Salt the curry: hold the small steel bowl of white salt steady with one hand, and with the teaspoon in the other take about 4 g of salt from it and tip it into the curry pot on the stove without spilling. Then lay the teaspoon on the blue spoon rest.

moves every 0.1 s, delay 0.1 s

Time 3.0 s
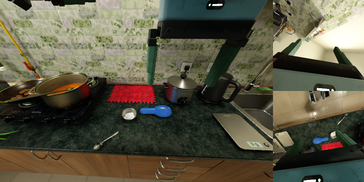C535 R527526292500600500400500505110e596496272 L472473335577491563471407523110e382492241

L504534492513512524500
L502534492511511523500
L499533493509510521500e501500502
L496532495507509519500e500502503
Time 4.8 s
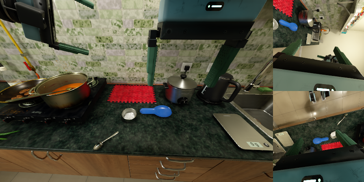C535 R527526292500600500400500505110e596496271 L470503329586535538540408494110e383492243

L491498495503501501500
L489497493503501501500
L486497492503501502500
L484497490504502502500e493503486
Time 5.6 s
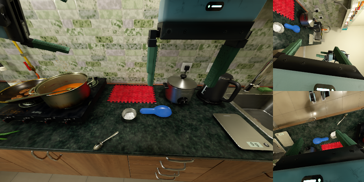C535 R527526292500600500400500505110e596496272 L457501321586534538543412482110e376496234

L479499482506504502500e488512482
L479500480507505501500e488514481
L480501478508506501500e487516481
L481503477508507502500e487519483
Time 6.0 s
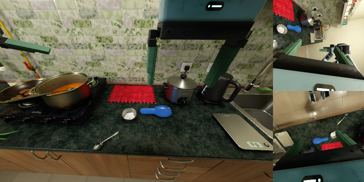C535 R527526292500600500400500505110e596496272 L448501313588532536543415470110e371501226

L482504476508507502500e487521484
L483506475508508501500e488523486
L486506474509510501500e488524487
L488509473510511501500e489525491
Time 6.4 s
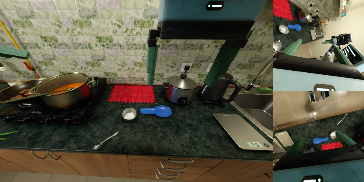C535 R527526292500600500400500505110e596496271 L441503302591530530541421455110e365510218

L491510473510512501500e489526493
L493511473510514501500e490527497
L496513473511515502500e491527500
L498514473512516502500
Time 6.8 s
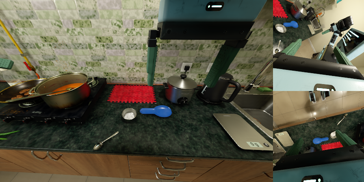C535 R527526292500600500400500505110e596496272 L437507291595527517532430436110e361522215

L500513473512517502500
L502515473512518502500e494526510
L504515473513519502500e495525513
L506516474513520502500e496525518
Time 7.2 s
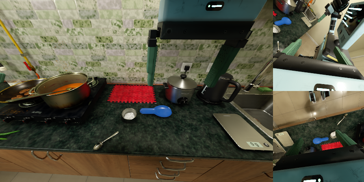C535 R527526292500600500400500505110e596496272 L438514278596529496513447416110e357536219

L506516475514521503500e497522521
L506516477514521503500e499517523
L506515480515521503500e501513524
L506515484516521503500e502512527
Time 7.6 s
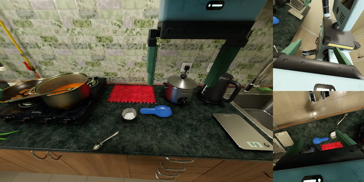C535 R527526292500600500400500505110e596496271 L440520269591535477490464407110e357542225

Re499499500 L505514490516521502500e503508529
L505513496517521501500e504504531
L507513502520521500500e506500534
L508511509519519499500e508497532
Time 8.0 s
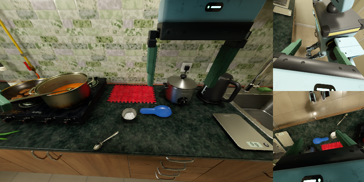C535 R527526292500600500400500505110e596496272 L443526265580546461462488408110e358546237

L509510514519518498500e509494531
L510509518519518498500e511490531
L511510521518516498500e512489529
L512509522517515499500e512486525
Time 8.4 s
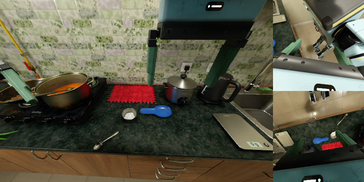C535 R527526292500600500400500505110e596496272 L447531272569557455439513422110e362543251

L512508521516514499500e512485523
Re500499499 L511508520515513500500e512484519
L510509519514513501500e513484517
L509506518513512501500e512484515
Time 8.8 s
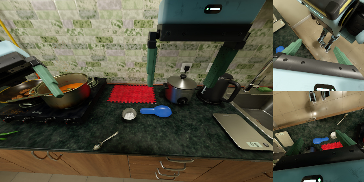C535 R527526292500600500400500505110e596496272 L452535281560567456424530442110e367537261

L508506516512511501500e510485511
L507506515510509502500e509486509
L505506513509508502500e510485508
L504505511508508502500e509487507
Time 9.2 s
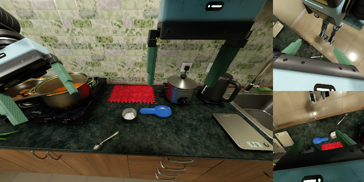C535 R527526292500600500400500505110e596496271 L456537288552575459416536460110e372530266

L503504510507507502500e508489506
L503503508506505502500e507491505
L502503506504504502500e505493503
L501501504503503501500e504494502
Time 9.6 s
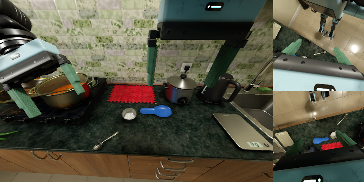C535 R527526292500600500400500505110e596495271 L457539291545581462411537472110e376526269

L500501503502502501500
hold
hold
hold
L500502501499501501500
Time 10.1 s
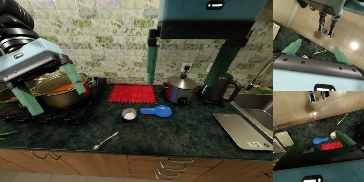C535 R527526292500600500400500505110e596495271 L457539292543582463410536475110e377524269

L499504503498503502492
L498507506497506503500
L496510508496508505486
L495514511495510507500
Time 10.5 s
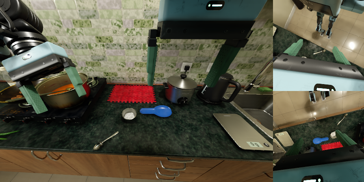C535 R527526292500600500400500505110e596495271 L456541294538582458408532479095e379524272

L495516513494512508490
L494518514493514509500
L494519515493514510491e524500521
L494518515494514509500e525489516
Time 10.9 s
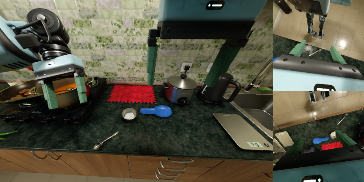C535 R527526292500600500400500505110e596495271 L454549300519581445402519495077e387525280

L494517514494514509491e527476510
L495518513494514509500e530470507
L496520513495513508491e532473507
L498524512498514506500e528488510
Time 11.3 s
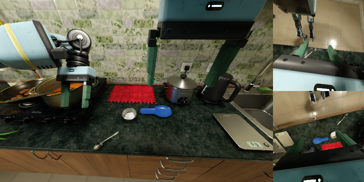C535 R527526292500600500400500505110e596496271 L452557306496577436401506514059e398518286

L501529509501515503493e520503512
L504533506504515500500e513509511
L507537503506515498493e508511509
L510541501507515496500e505511507
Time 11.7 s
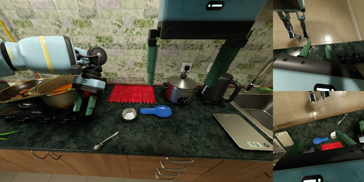C535 R527526292500600500400500505110e596495271 L452570310479578441407502535043e408516290

L513542500509515495493
L513542499509515494500
L513543499509515494495
L512542500509514494500e503514506
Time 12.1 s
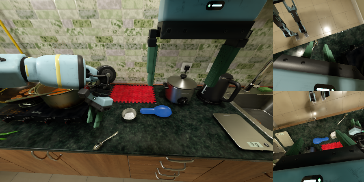C535 R527526292500600500400500505110e596496271 L458588309473586456417502556030e409522293

L512541500508513494496e505512506
L510539500507511495500e505512506
L508536500505509496500
L505532499503506498500
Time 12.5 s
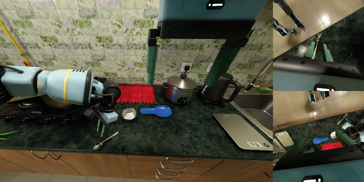C535 R527526292500600500400500505110e596495271 L463607309472592472430501572026e412529296

L503524500502503499500
L501517500501501499500
L500511500
L500506500
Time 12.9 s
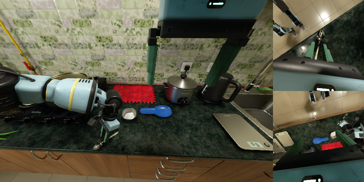C535 R527526291500600500400500505110e596495271 L463615309473593474432500574026e413533298

hold
hold
hold
L500503500
L499507501
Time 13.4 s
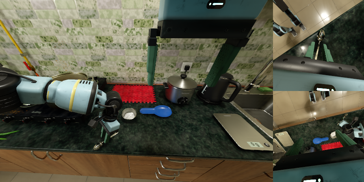C535 R527526291500600500400500505110e596495271 L464616309473593475432500574026e413534298

L499511501
L499513501
L499511500500499500500
L500508500
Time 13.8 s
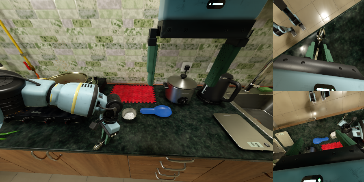C535 R527526291500600500400500505110e596495271 L463621310473593474432500574026e413536298

L500504500
L500502500
hold
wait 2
L500502500
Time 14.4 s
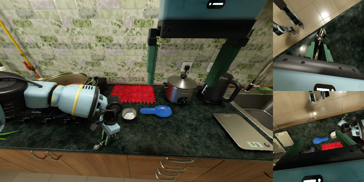C535 R527526291500600500400500505110e596495271 L463622310473593474432500573026e413538299

L500504500
L500505500
L500500500
hold
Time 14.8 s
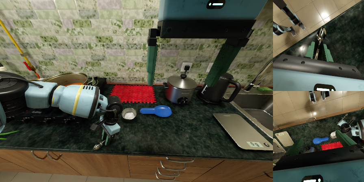C535 R527526292500600500400500505110e596495271 L463623310473593474432500573026e414538299

hold
hold
hold
hold
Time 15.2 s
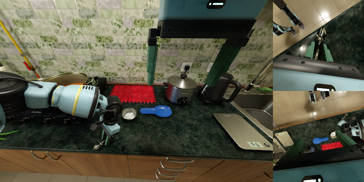C535 R527526291500600500400500505110e596495271 L463623310473593474432500573026e413538299

L500498500
L500497500501501500493
hold
L500499501500500500493
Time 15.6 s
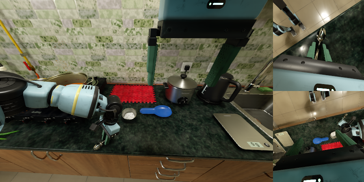C535 R527526291500600500400500505110e596495271 L463622310473593475432500574019e413538299

L500500501
L500500500500500500495
hold
L500500500500500500497
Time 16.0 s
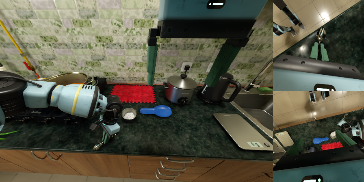C535 R527526291500600500400500505110e596495271 L463622310473593475432500573008e413538298

hold
hold
hold
R499502502499501501500 L500498500500500500497
R498504503498502501500 L500495500500500500504
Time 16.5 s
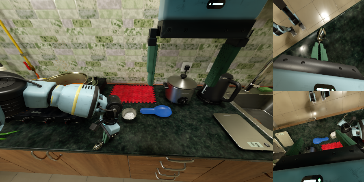C535 R526526292500600499400500506110e596496271 L463622310473593475432500573004e413538299

R497506505498503502500 L501490500500498500500
R496507506497504502500 L501487500500496500500
R496509507496505503500 L501484500500493501500
R495512509495505504500 L501482500500490501500
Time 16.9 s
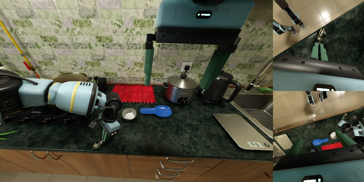C535 R525529294497600496401498510110e596497273 L463617310474593474429500571005e412536298

R494514511495506504500 L502481501500487500500
R493516513494508505500 L502481501500484500500
R491516514493509506500 L502481500500483500500e496489496
R491517514493509506500 L503481501500482500500
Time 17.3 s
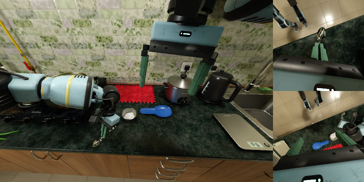C535 R522535299489599488403492521110e596502277 L464609310480593469416500554005e410533297

R491518514493508506500 L504481501500481500500
R491518515492509506500 L503482500499481500500
R491517515492509505500e499513508 L503482501500482500500
R491517515493509505500e499512507 L503483502500482500500
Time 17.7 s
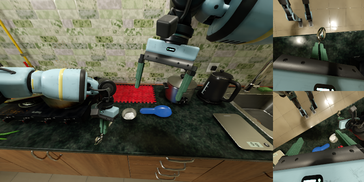C535 R519543305479595479407487535110e596508281 L466601310489593464404500529005e407529294

R491518515493509506500e499514508 L504483501500482500500
R491518515493509506500 L504484501500481501500
R491517516493509506500 L504486502500481501500
R491516516493509506500 L504487503500482500500e493493494
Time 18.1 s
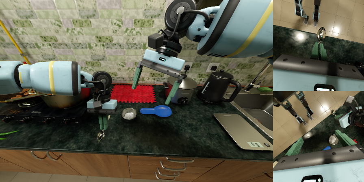C535 R515550312468591473414484548110e595514285 L467594311499593463400500502005e404525292

R491517515493509506500 L504488502500482500500e494492494
R491517515493509506500 L504489503500482500500e494492494
R491517516493509506500 L504489502500482500500e494493494
R491517516493509506500 L504489503500482500500e494493494
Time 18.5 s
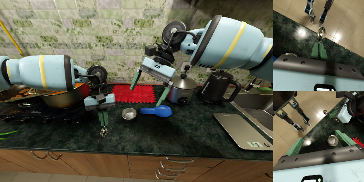C535 R510558319455583468424483563110e594523289 L469588312511593464404500471005e401522289

R491518516492509506500 L504490503500482500500
R491516516493509506500 L504489504500481500500
R491518516493509506500 L504490503500481500500
R491516516493509506500 L504489503500482500500
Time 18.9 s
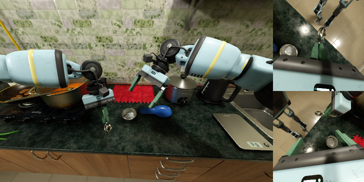C535 R507565325445576466433484573110e593529291 L471584314519593468414500449005e399520287

R491516516492509506500 L504489503500482500500
R491517516492509506500 L504490503500482500500e494490491
R491517517493509506500 L504492504500481500500
R491516517493509505500 L504493504500481501500
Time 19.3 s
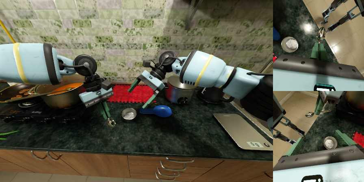C535 R503572332434567466445487583110e591538293 L472580315528593474431500427005e397517284

R491516517493509505500 L503493504500482501500
R491517516493509506500 L503494504501482500500
R492516516493509506500 L503494505501482500500
R492515515493508505500 L503494504500482500500e494499495
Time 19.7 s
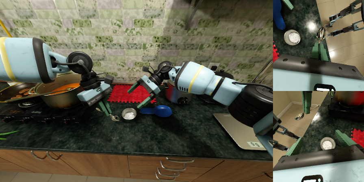C535 R500579340424558469457492590110e587546295 L474577317533593483454500411005e395514281

R493513514494507505500 L504494504500482500500e495500496
R494511512495506504500 L503494504500482500500
R496509510496506503500 L503494505501481500500e497496495
R496507508497505503500 L503494505501481500500e497499497
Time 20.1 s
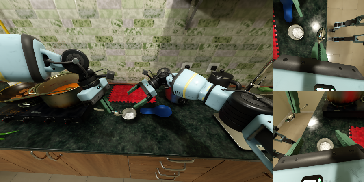C535 R497584345418550472467498594110e583552296 L475574318537593492479500402005e393512279

R497507506498503502500 L503495504500482500500e498498497
R498505505498502501500 L502495504500482501500e498498497
L502495505500481501500e498500498
L503495504500481500500e497502499
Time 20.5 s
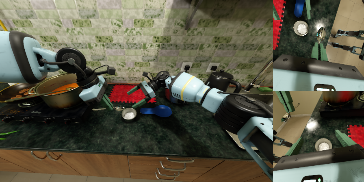C535 R496587348416547474471500596110e581556296 L476571321537593504511500401005e391511277

R500500500 L502496504500482500500e499501500
L502497505501482500500e501497499
L502498505501482500500e502498500
L502497504500481500500e502498500
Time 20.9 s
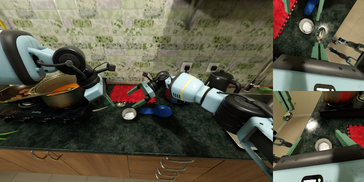C535 R496587348416547474471500596110e581556296 L477570322535593513534500406005e391512277

L501497504500481500500e504496500
L501497504500482501500e504496501
L502497504500482501500e505498503
L502497504501481500500e505498503
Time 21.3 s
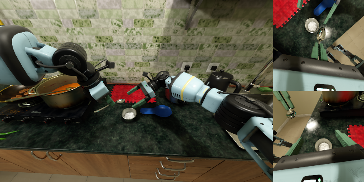C535 R496587348416547475471500596110e581556296 L478569324530593522558500419005e393510277

L501498504501482500500e505498503
L501497503500483500500e505500504
L501499502500485500500
L500499503500488500500
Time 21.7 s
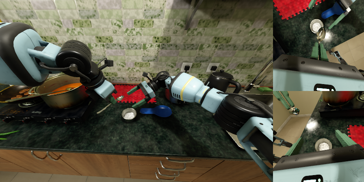C535 R496587348416547474471500596110e581556296 L479568326523593530579500439005e395510279

L500498502500492500500
L500499501500495500500
hold
L500500500500499500500
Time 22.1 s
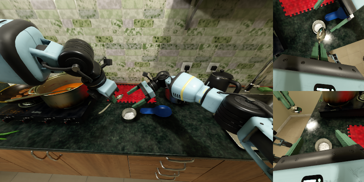C535 R496587348416547474471500596110e581556296 L479567326521592532584500446005e397508279

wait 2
R500501500 L500501500
R500508500e502513500 L500507500e497520509
R500517500499500500500e503531501 L500516501499500500500e493545517
R500526501e504543502 L500525502e493560521
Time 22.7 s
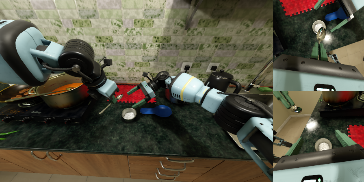C535 R496587348416547475471500596110e581557296 L479568326520593532584500446005e396510280

R500526501e504544502 L500526502e495563519
R500524500e503541501 L500525500e497561517
R501521500e502538501 L500522499501500500500e499557515
R500517500501501501500e502535501 L500518500e502552514
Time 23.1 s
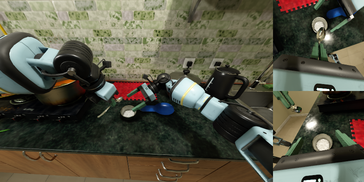C535 R495588343416547474471501596110e583564292 L478568322521593531584499446005e393526284

R500510500e502529501 L500511500501500500500e505545512
Re499516501 L500502500e505530509
R500499500 Le503513504
hold
